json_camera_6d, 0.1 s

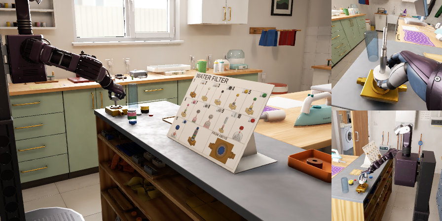R -268 -71 1660, -18 67 72, 94 -9 32, 40, tips 12 12 105, 20 65 105, 5 63 105, -8 35 47, -18 35 43. Base. Camera 419, -1 -97 -24
{"arm": {"position": [-0.268, -0.071, 1.660], "rotation": [-0.282, -0.734, 0.618, 0.942, -0.090, 0.322], "gripper": 0.040, "thumb": [0.012, 0.012, 0.105], "index": [0.020, 0.065, 0.105], "middle": [0.005, 0.063, 0.105], "ring": [-0.008, 0.035, 0.047], "little": [-0.018, 0.035, 0.043]}, "base": [0.000, 0.000, 0.000]}

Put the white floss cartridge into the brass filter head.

{"arm": {"position": [-0.268, -0.046, 1.666], "rotation": [-0.280, -0.735, 0.618, 0.943, -0.091, 0.319], "gripper": 0.025, "thumb": [0.014, 0.031, 0.101], "index": [0.019, 0.054, 0.103], "middle": [0.005, 0.055, 0.103], "ring": [-0.008, 0.035, 0.048], "little": [-0.018, 0.034, 0.043]}, "base": [0.000, 0.000, 0.000]}
